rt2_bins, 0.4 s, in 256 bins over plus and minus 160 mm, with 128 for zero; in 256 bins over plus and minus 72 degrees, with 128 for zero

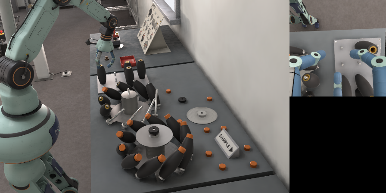R 312 405 183, -27 4 -96, 46 88 -9, 57, tips 0 -36 146, 32 18 147, -32 18 146. Base. Camera 466 -1203 895, 3 86 -51, 99 -8 -7

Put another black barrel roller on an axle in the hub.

0 113 194 117 123 107 112 153 128 128 128 128 128 128 128 128 128 128 128 128
